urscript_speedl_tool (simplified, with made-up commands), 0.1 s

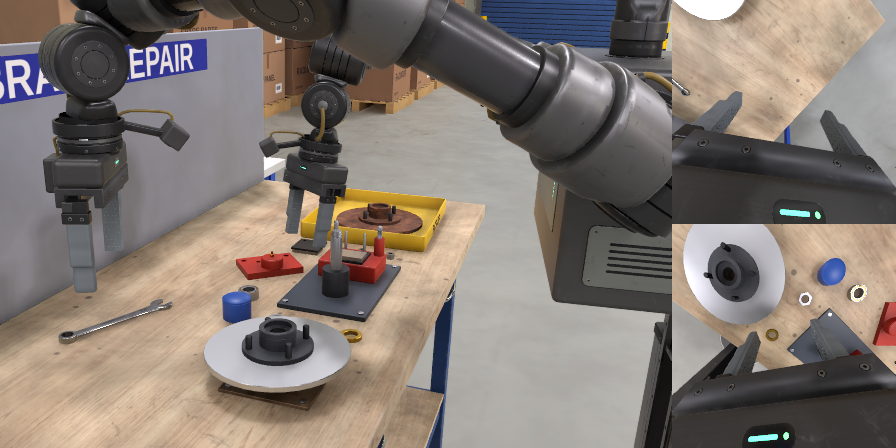R -40 362 1066, -14 99 -10, -58 0 81, 71. L -247 273 699, 0 100 0, 7 0 -100, 110. Base. Camera 544, 1 31 95, 100 -3 0

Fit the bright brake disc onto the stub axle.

right: speedl(in_tool([0.177, -0.141, 0.095, 0.05, 0.03, -0.39]), a=5)
right: rq_move(90)
left: speedl(in_tool([0.000, 0.000, 0.000, 0.00, 0.00, 0.00]), a=5)
left: rq_move(0)
set_base([0.000, 0.000, 0.00])
